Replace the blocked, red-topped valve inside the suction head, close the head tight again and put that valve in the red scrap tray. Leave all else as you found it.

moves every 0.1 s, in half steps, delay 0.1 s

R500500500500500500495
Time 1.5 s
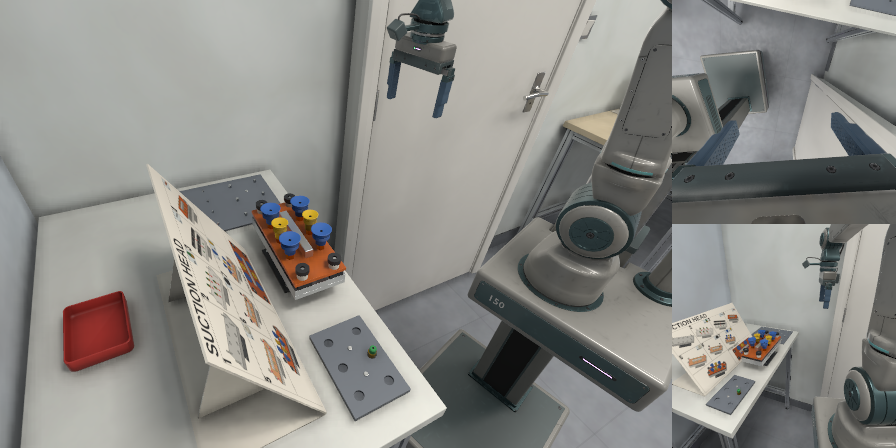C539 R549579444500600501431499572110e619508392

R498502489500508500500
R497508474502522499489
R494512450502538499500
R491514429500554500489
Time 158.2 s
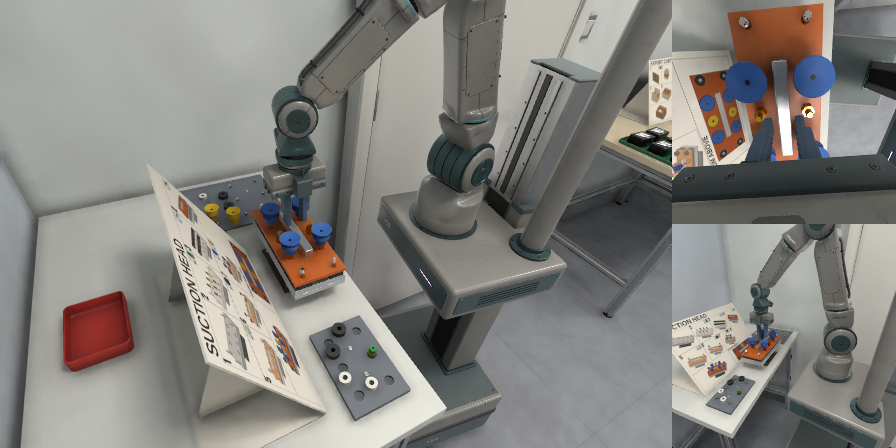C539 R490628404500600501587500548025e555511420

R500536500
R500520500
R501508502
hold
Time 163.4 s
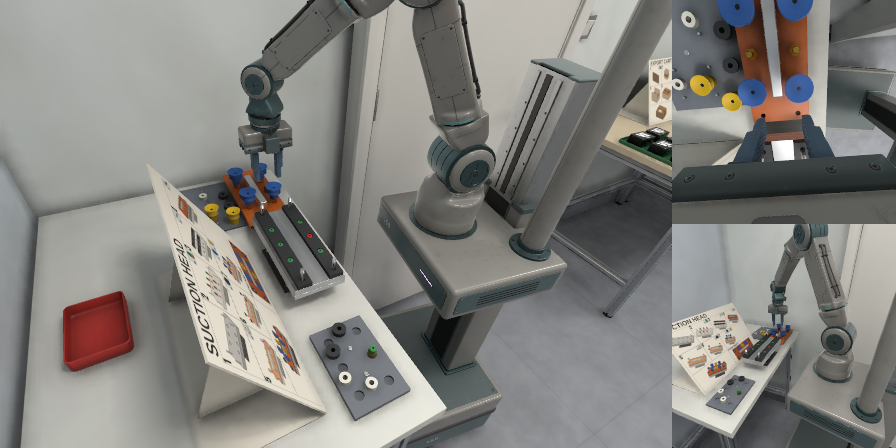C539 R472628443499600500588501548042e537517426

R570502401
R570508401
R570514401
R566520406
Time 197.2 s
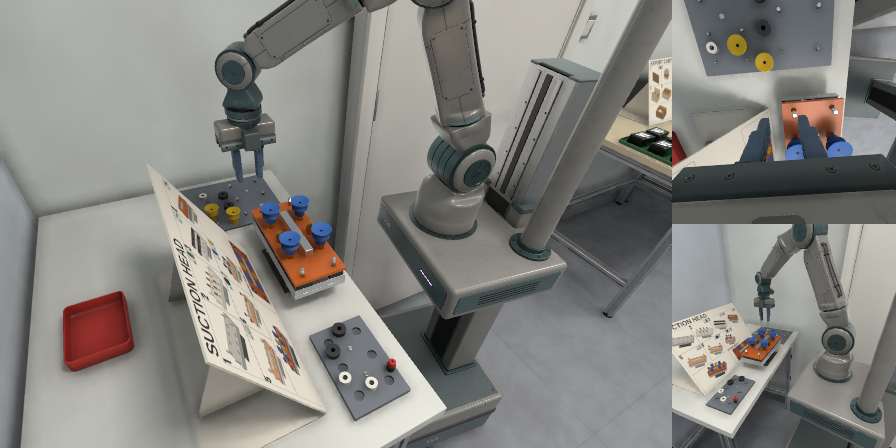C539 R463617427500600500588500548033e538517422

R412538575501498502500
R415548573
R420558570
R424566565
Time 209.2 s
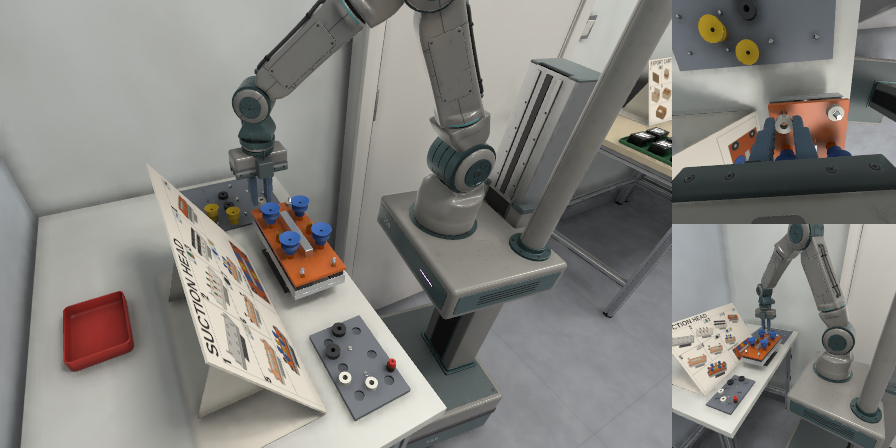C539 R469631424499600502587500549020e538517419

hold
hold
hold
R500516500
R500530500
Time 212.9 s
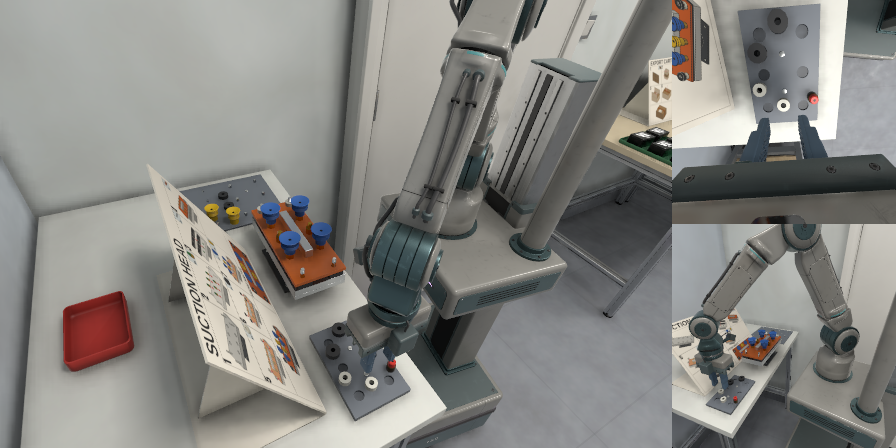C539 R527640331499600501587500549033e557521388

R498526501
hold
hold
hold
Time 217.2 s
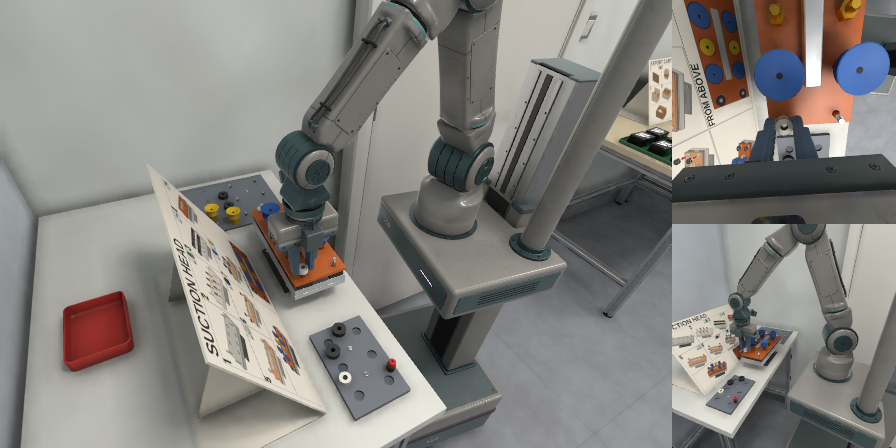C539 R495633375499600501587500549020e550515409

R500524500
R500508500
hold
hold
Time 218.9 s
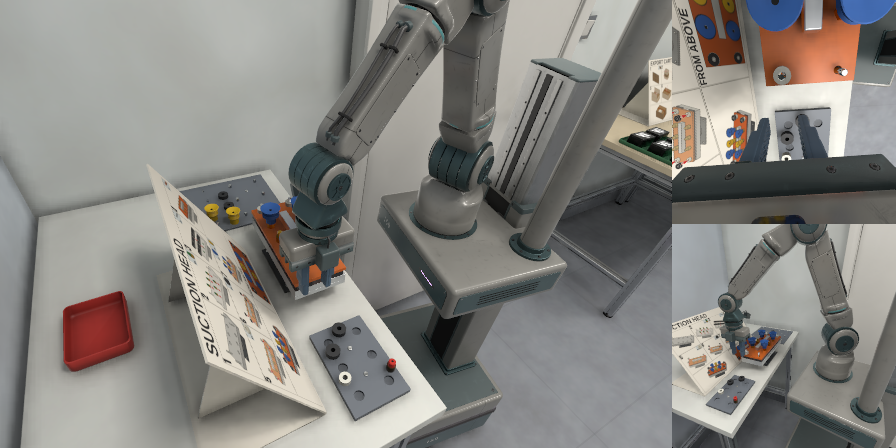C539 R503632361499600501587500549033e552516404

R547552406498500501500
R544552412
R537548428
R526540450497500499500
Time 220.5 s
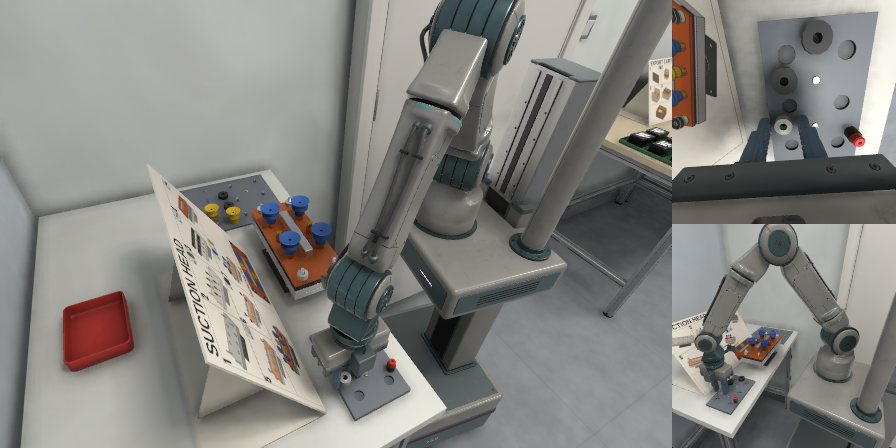C539 R516655334500600500587501549033e548529380

hold
hold
hold
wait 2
R499472503
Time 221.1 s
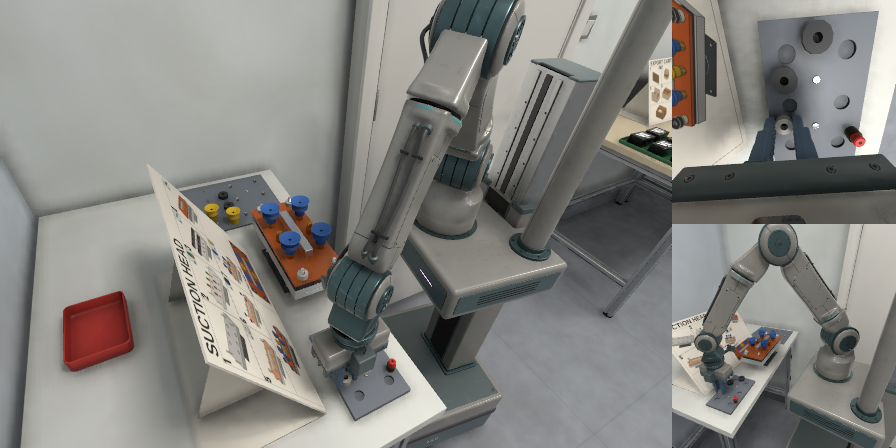C539 R516655334500600500587500549020e548529380

R499442510
R496420537
R493416564
R489420585
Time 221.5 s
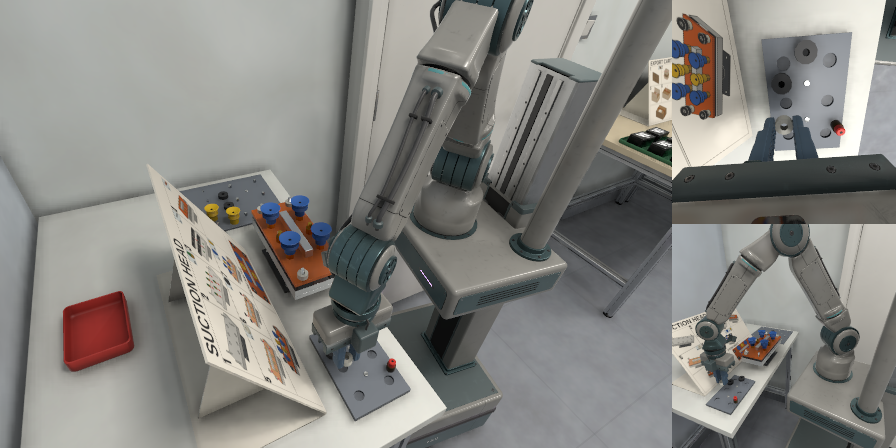C539 R516643338499600499587501549020e552524387

R489432597
R488446607
R487456609
R487468614
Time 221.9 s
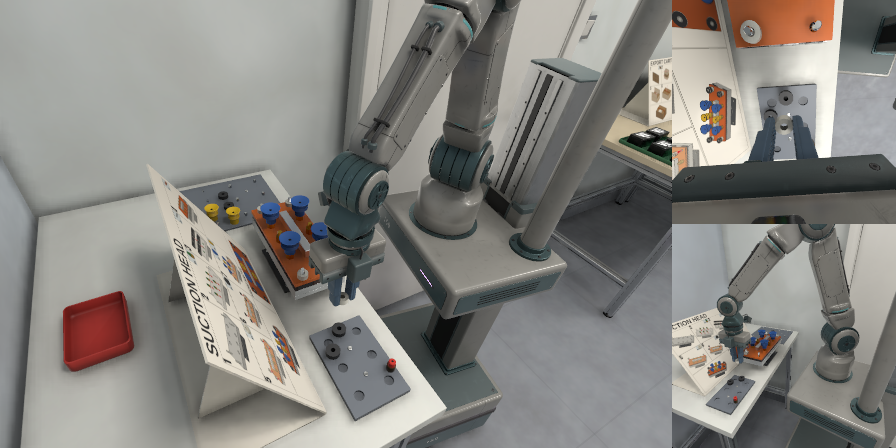C539 R513629359499600499587501549020e558514405

R486482612
R490500594
R493514567
R495514535
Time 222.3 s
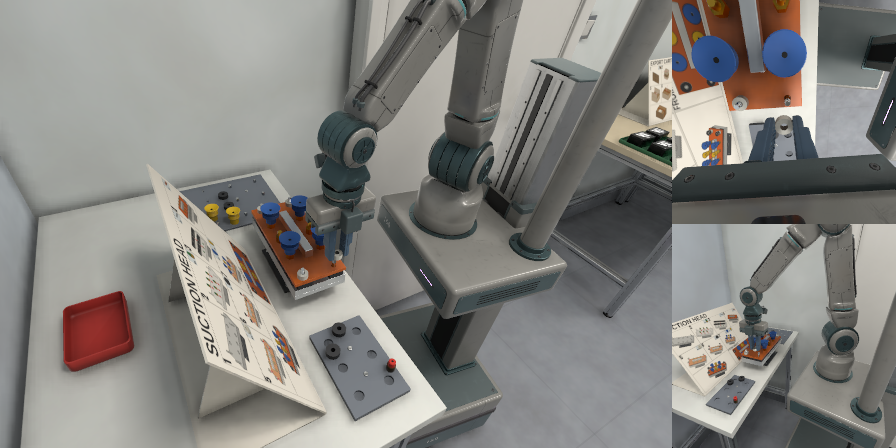C539 R511627381499600499587501549020e563510419

hold
hold
hold
R500512500
R500522500
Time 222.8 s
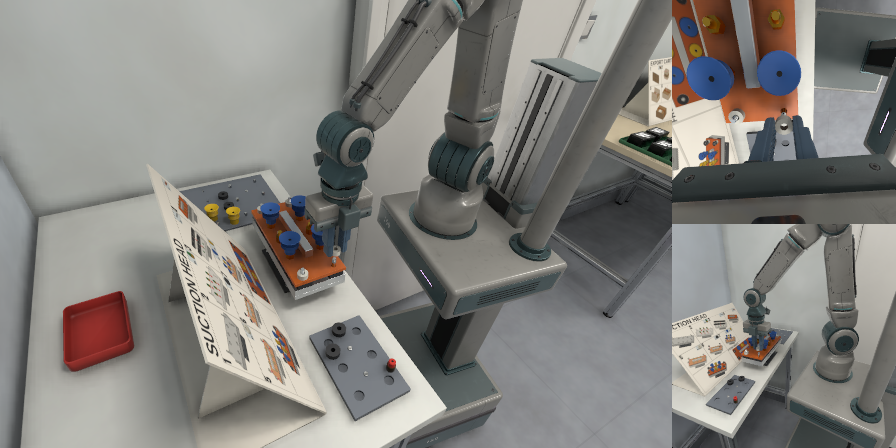C539 R510628383499600500587500549020e563509420

R500524500
R500520500
R500512500
hold
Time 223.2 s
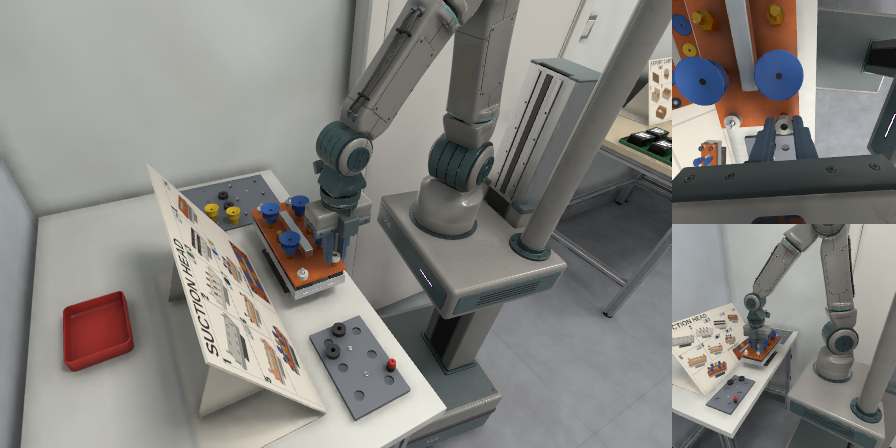C539 R510633383500600500587500549020e561510417

hold
hold
R500514500
R500528500
R500524500502500499500
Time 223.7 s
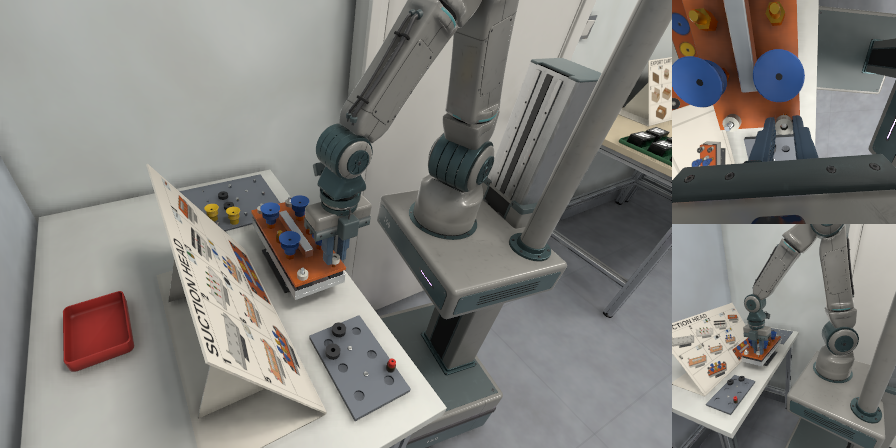C539 R510634383499600500587501549020e560511416

hold
hold
R500502500500500500513
hold
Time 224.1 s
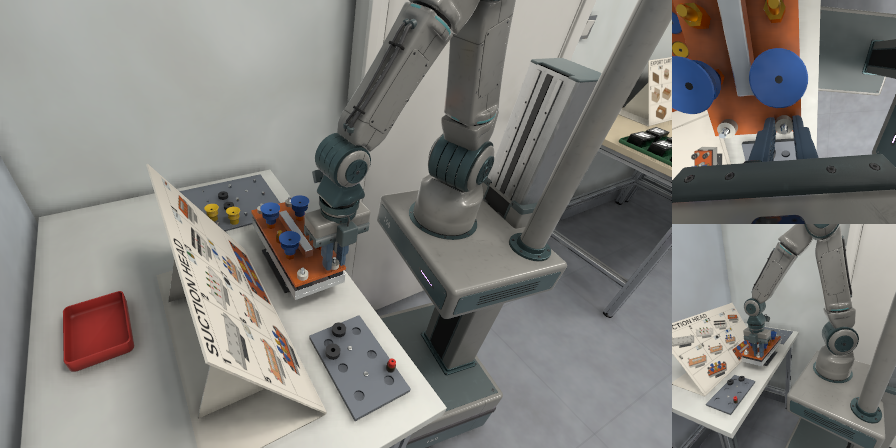C539 R510637383500600500587500549020e558511414

R500500500
hold
R500496500500496500500
R500476500500472500500
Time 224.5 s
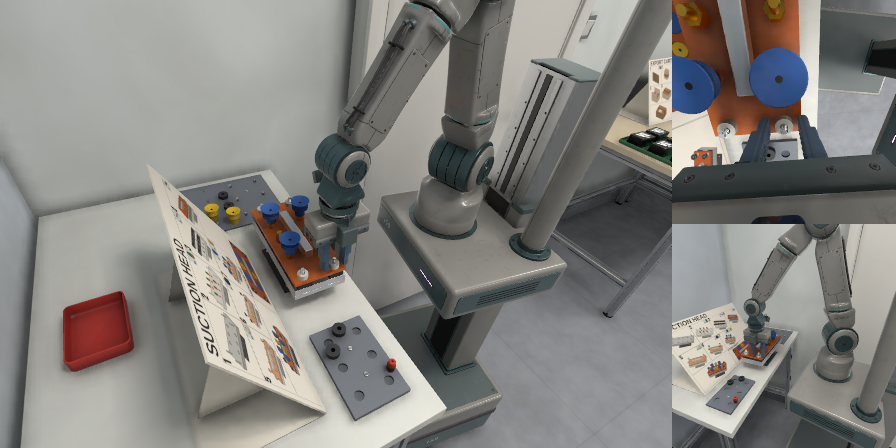C539 R510637383500600501587500549033e558511414

R500456496500442500500
R502456471500418500500
R502470443500404500505
R499494419500398500500
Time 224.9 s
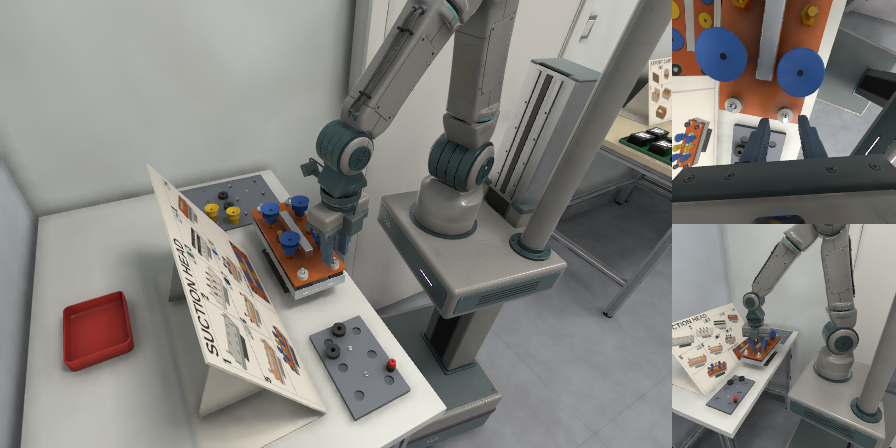C539 R510630381499600500563500577033e561510418

R501512409500396500500
R502530408499396498500
R502542411499396498500
R499554419500398500500
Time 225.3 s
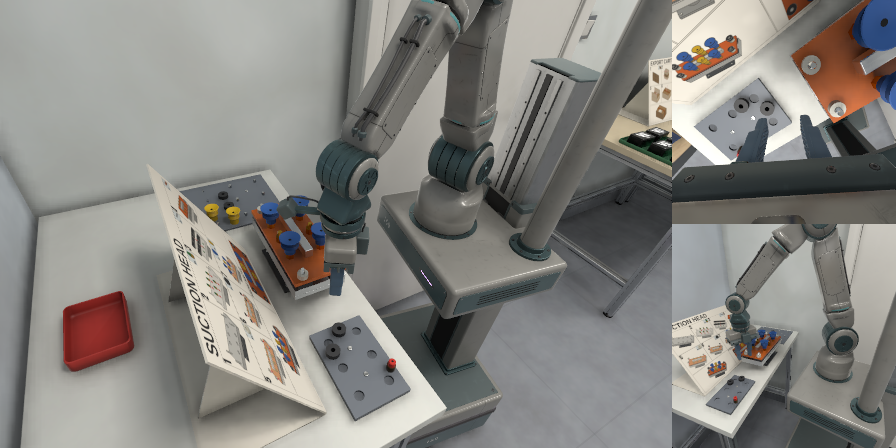C539 R511632363499600500493499600038e555513409

R500560428500398500500
R501558446499402498500
R500548465497414499500
R500528484498448501500
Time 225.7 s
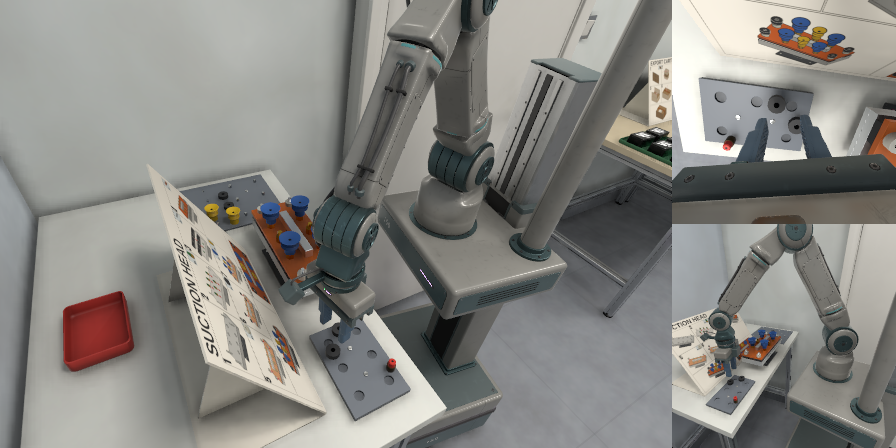C539 R511644348500600501427499569038e543521398

R500510496498480501500
hold
R501500502
R500502500
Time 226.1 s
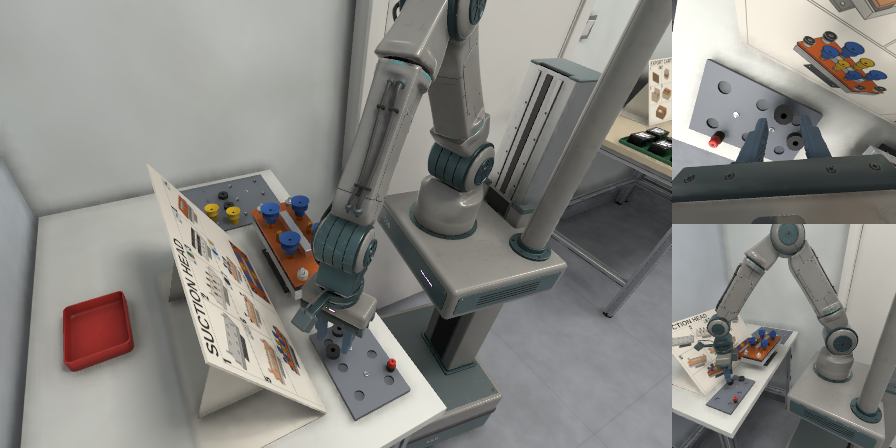C539 R511647346499600500413499549038e540523396

R500516500
R501532502
R501538502
R501532502
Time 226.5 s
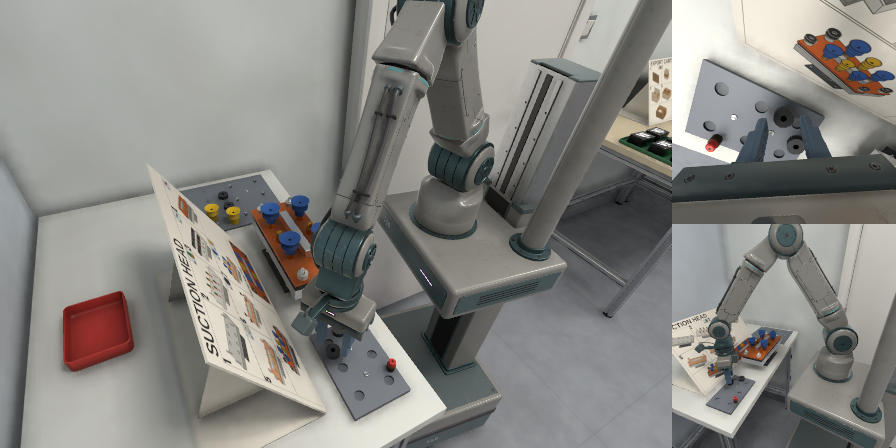C539 R511651346499600500413500550038e539525395

R501518502
hold
R500500500
R500500500500500500462
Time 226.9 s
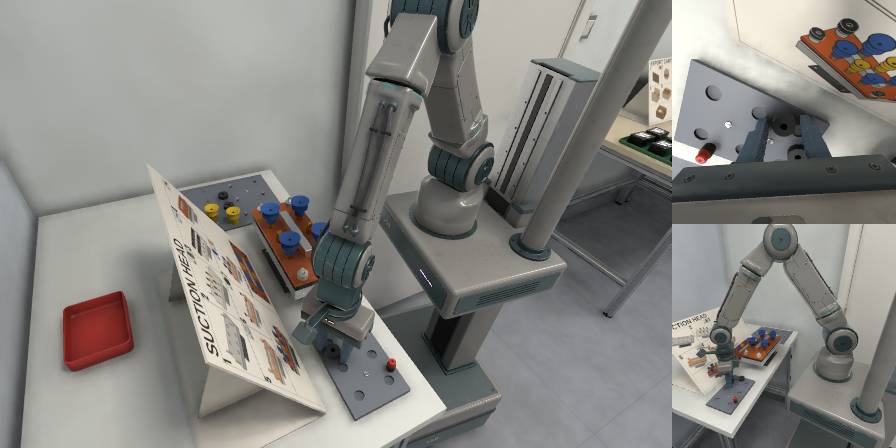C539 R511655346499600500413500550038e537527392

hold
hold
hold
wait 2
R499476503500484500500
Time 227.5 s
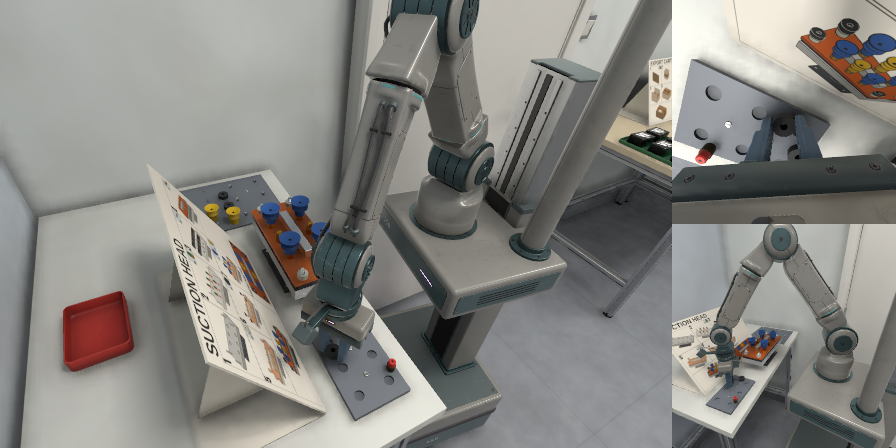C539 R511655346499600500413500550026e537527392

R499452505500466500500
R500436516500438500500
R500434528500414500500
R498436540500402500500
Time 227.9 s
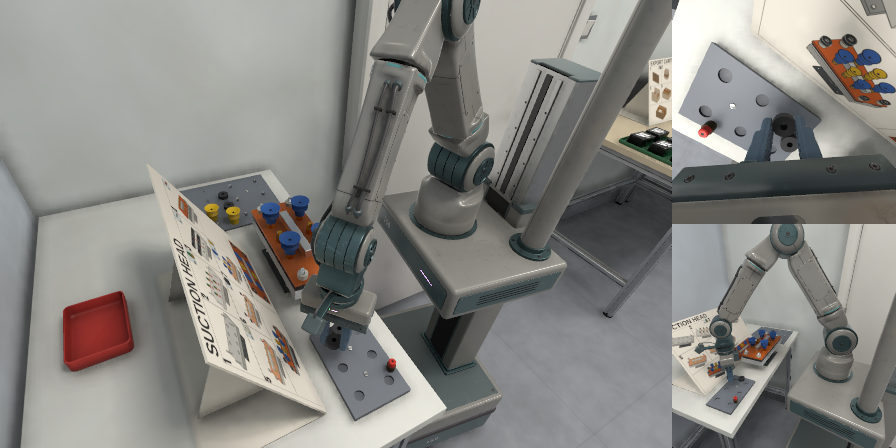C539 R511647347499600500404499527026e539523399

R498442552500402500500
R499450558502400499500
R498454561502400499500
R499460566502400499500
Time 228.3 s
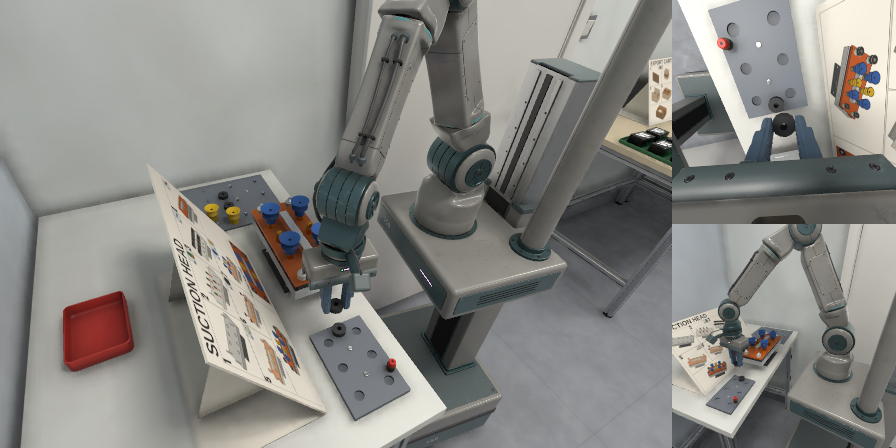C539 R511636356499600500406499466026e543516413

R499466570500400500500
R498476573499400498500
R498486573502400499500
R497500567502400499500
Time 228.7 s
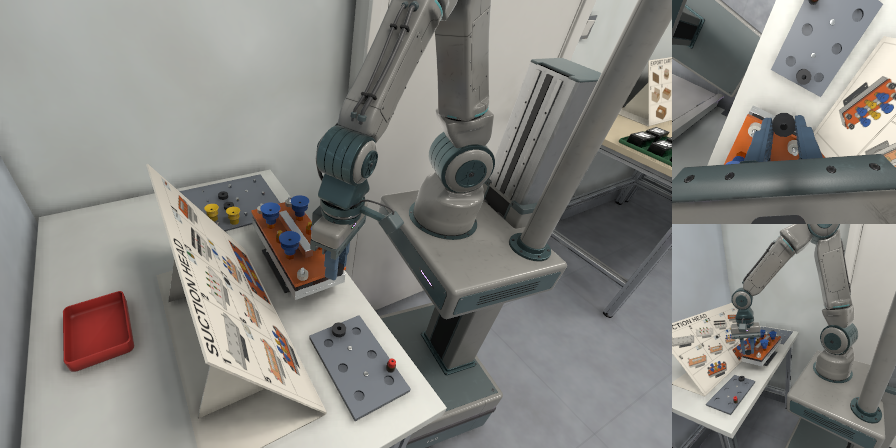C539 R510627372499600500461500408026e551511425

R499510554500406500500
R499510531500440500500
hold
hold
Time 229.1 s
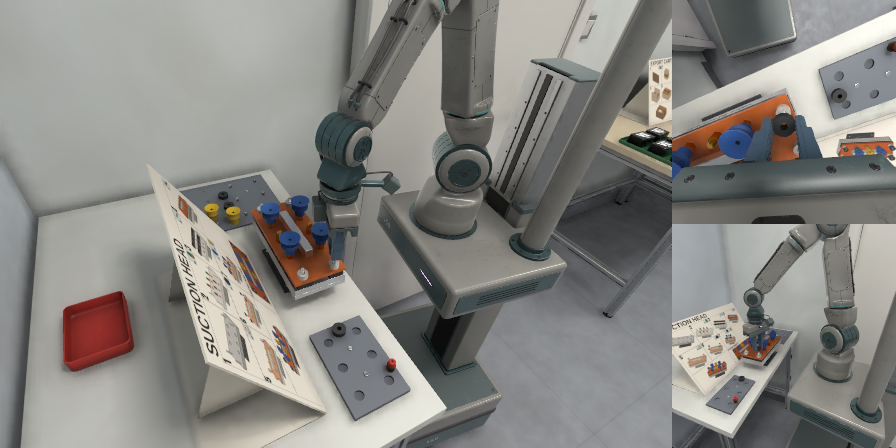C539 R510628383500600500521500402026e555510429

R500500500500500500500
hold
hold
R500508500
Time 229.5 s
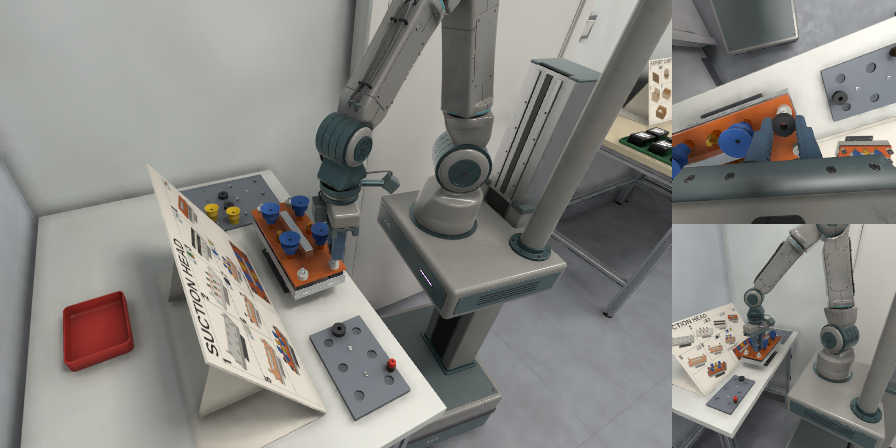C539 R510629383500600501523501403026e555510429

R498516501
R498520501
R499518498
R502514499
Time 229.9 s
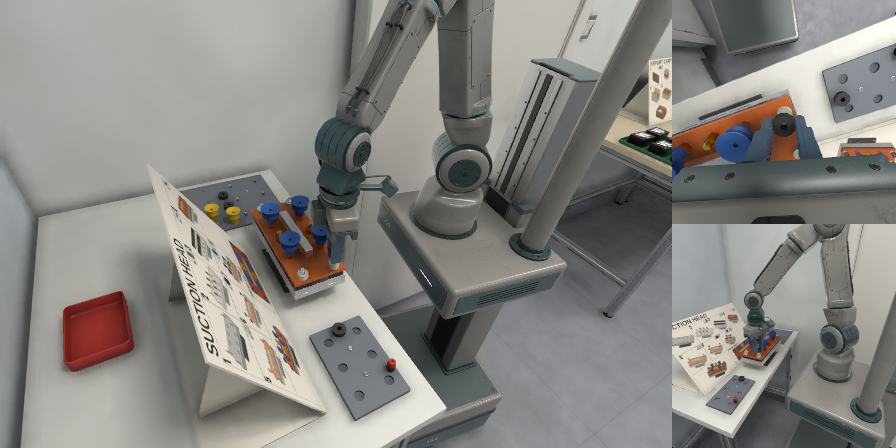C539 R510631383500600501523501403026e553511429

R500514500e492504493
hold
hold
hold
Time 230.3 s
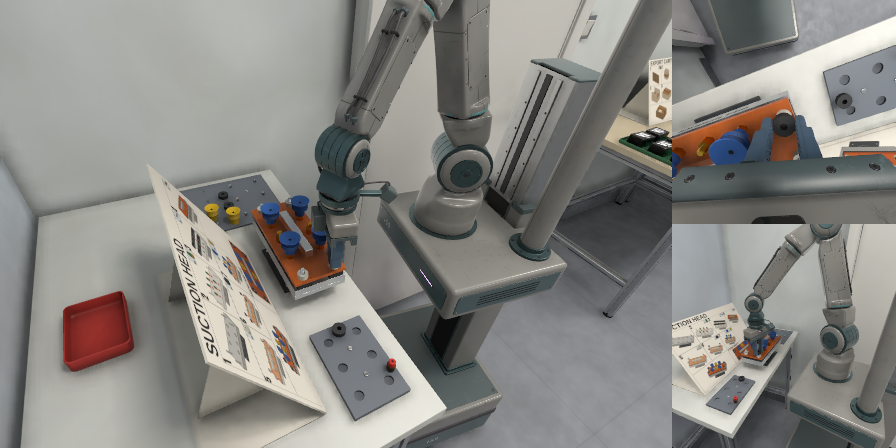C539 R510634383499600500523500403026e551512428

R501502502500548500500
R501502502500598500500
R501502502500620500500
R501502502500622500500
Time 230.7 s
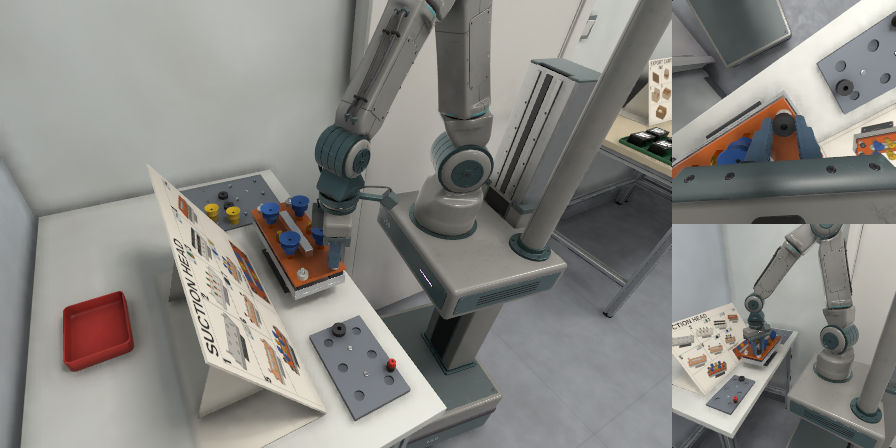C539 R510634383500600500489500401026e552511427

R501502502500622500500
R501502502500622500500
R501502502500624500500
R501502502500624500500
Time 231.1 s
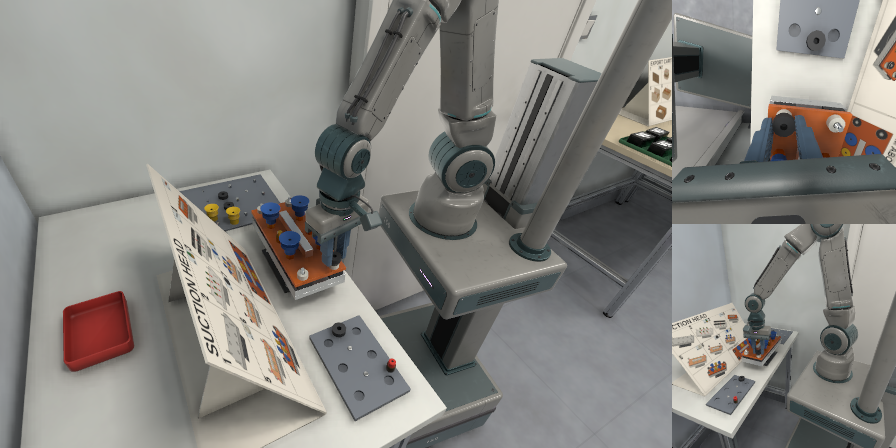C539 R510634383499600500417500445026e554511425

R503502501500622500500
R503502501500622500500
R502502499500624500500
R502502499500624500500
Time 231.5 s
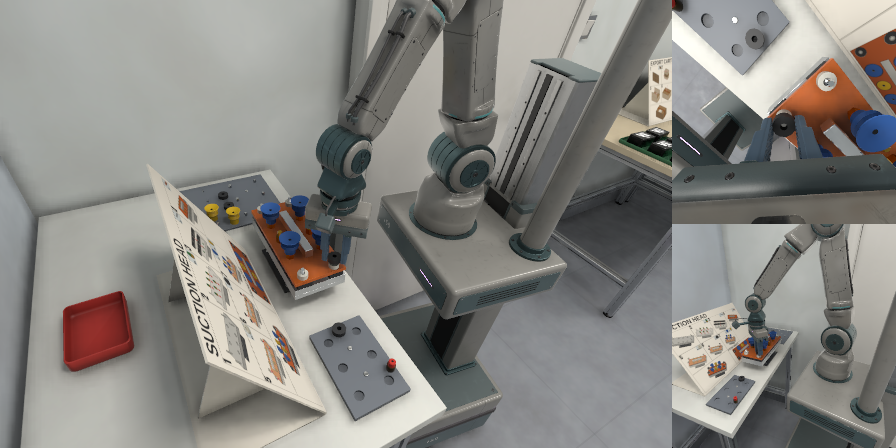C539 R510634383499600500404499529026e556511423

R500502500500622500500
R500502500500622500500
R500502500500622500500
R500502500500624500500
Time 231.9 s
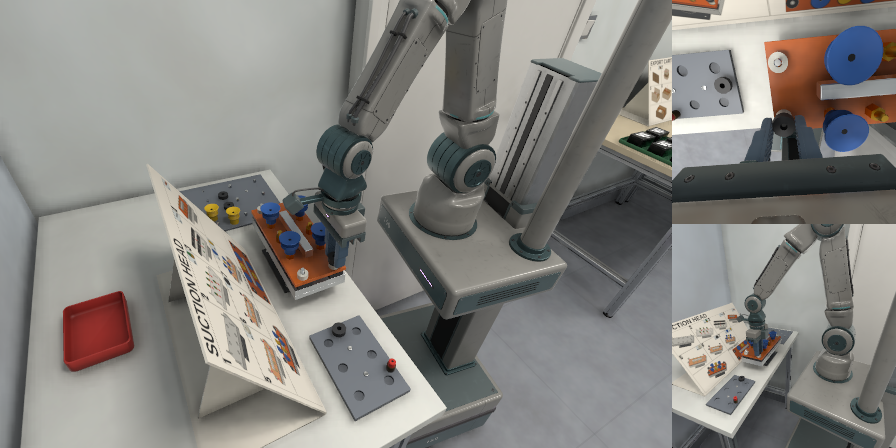C539 R511634383499600500462500593026e557511421

R500502500500624500500
R500502500500622500500
R498502501500622500500
R498502501500624500500
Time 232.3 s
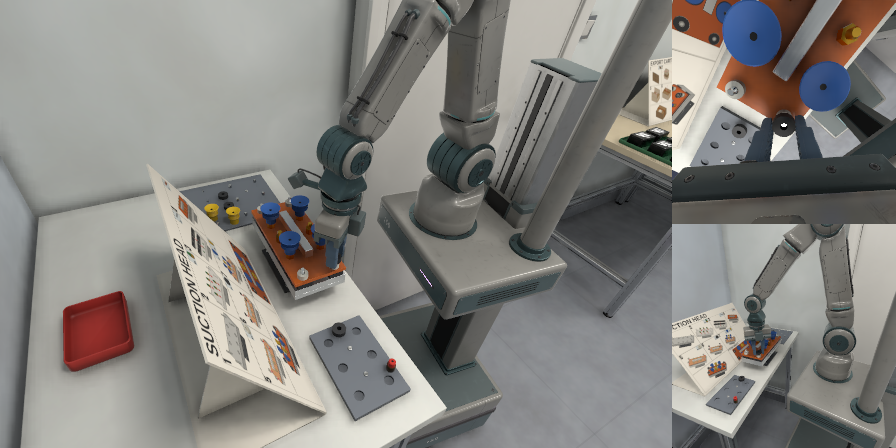C539 R511634383499600500538500593026e558511420

R498502501500624500500
R498502501500622500500
R498502501500622500500
R499502503500608500500
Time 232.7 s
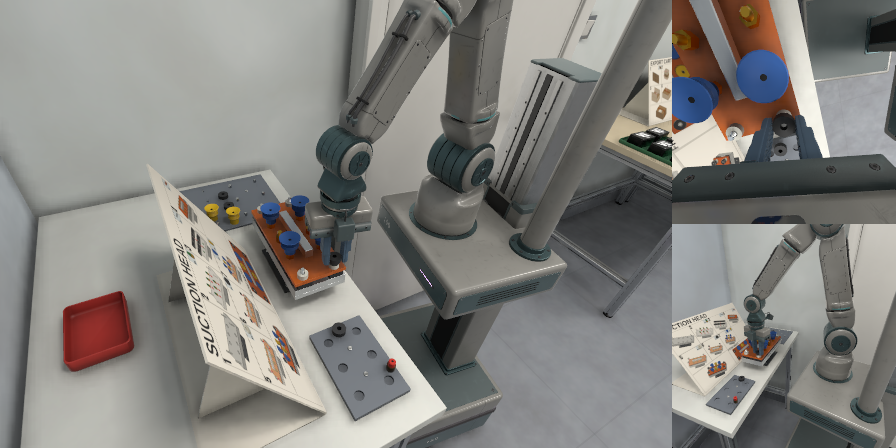C539 R510634383499600500598500519026e558511418

R499502503500526500500
R500502504500436500510
R500502504500388500500
R499502503500378500500
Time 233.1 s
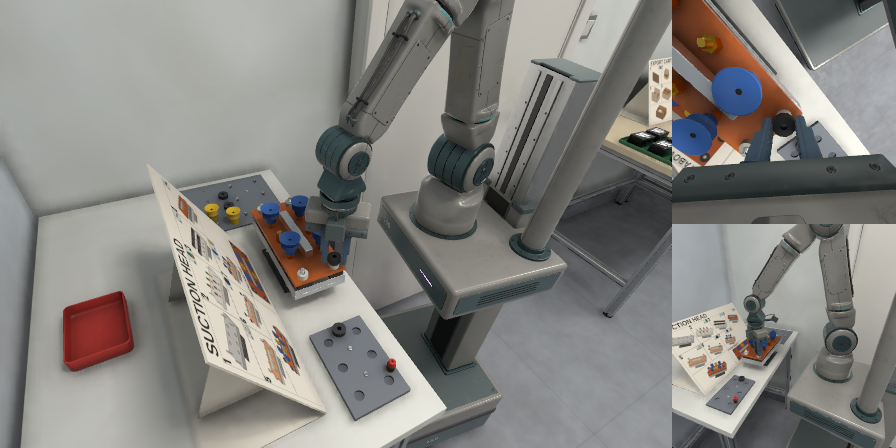C539 R510634383500600500600500497034e559511418

R502500499500378500500
R502500499500378500500
R500500500500378500500
R500500500500378500500
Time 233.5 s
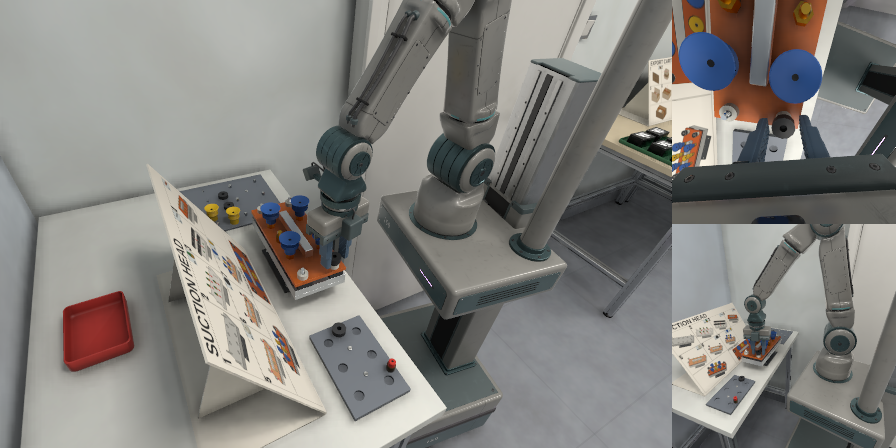C539 R510634383499600500565501576036e558511419

R500500500500378500500
R500500500500380500500
R500500500502380499500
R500500500502378499500
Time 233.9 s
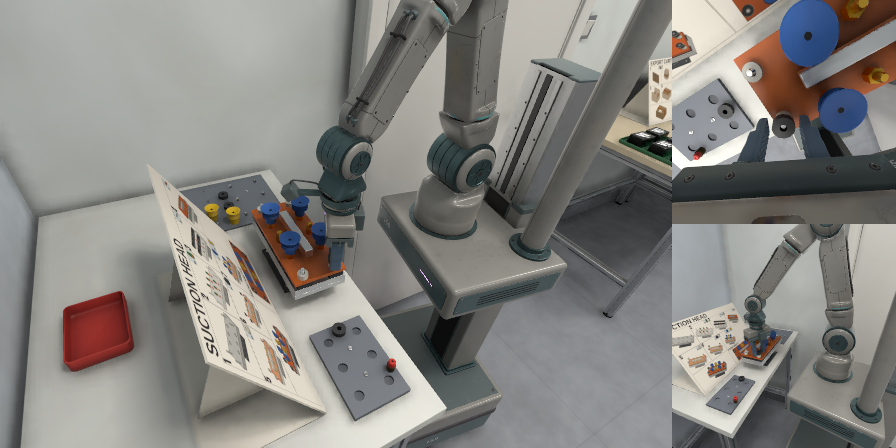C539 R510634383499600500483500598036e557511421

R500500500500378500500
R498500501500378500500
R498500501500380500500
R500500500500380500500
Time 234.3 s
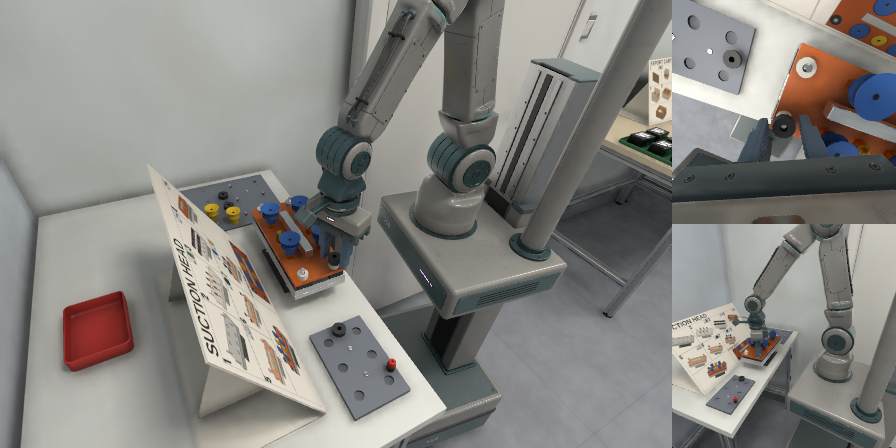C539 R510634383499600500413499549036e555511422

R500500500500378500500
R500500500500378500500
R500500500500380500500e487500514
R500500500500380500500
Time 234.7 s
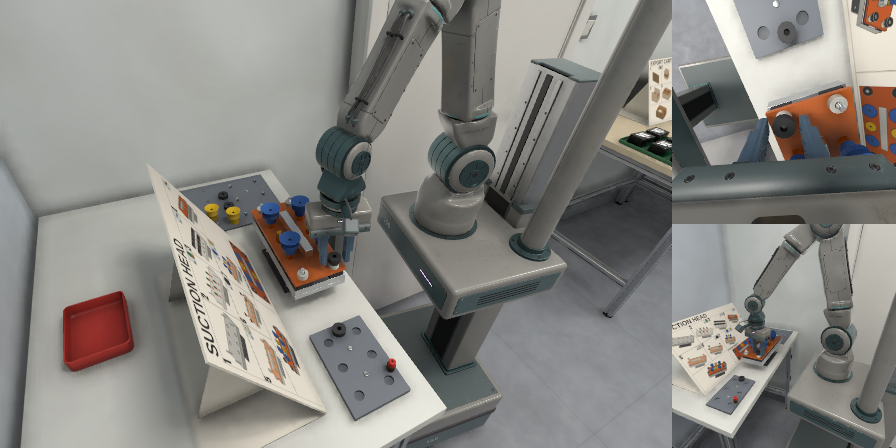C539 R510634383499600500407499463036e554511423

R499500503500378500500
R500500500500378500500
R500500500500380500500
R500500500500396500465
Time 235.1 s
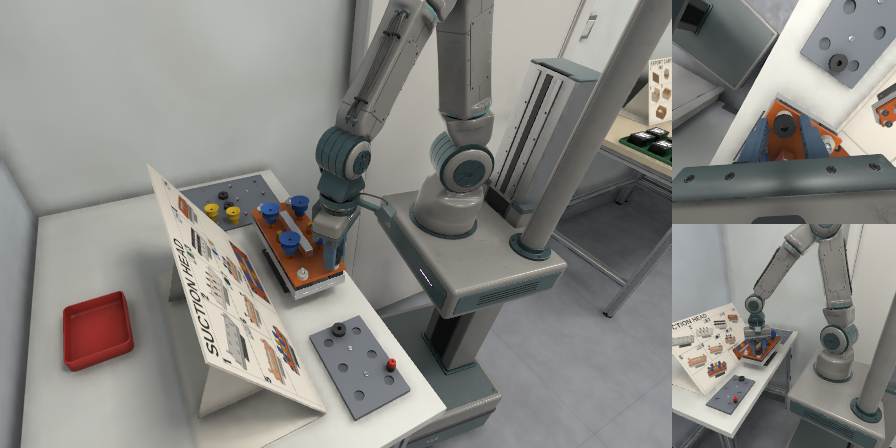C539 R510634383499600500469500405036e552511426

R500500500500476500500
R500500500500566500500
R501500502500612500500
R501500502500622500500
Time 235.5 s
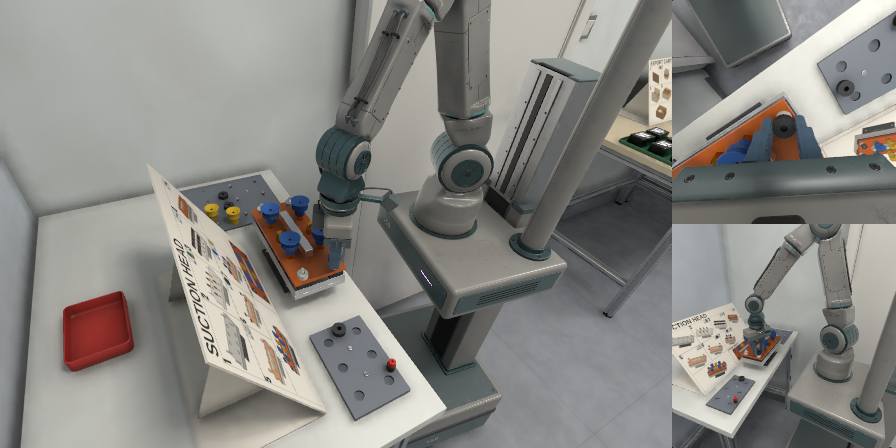C539 R510634383499600500489500401026e551511427

R501500502500622500500
R501500502500622500500
R501500502500622500500
R501500502500622500500
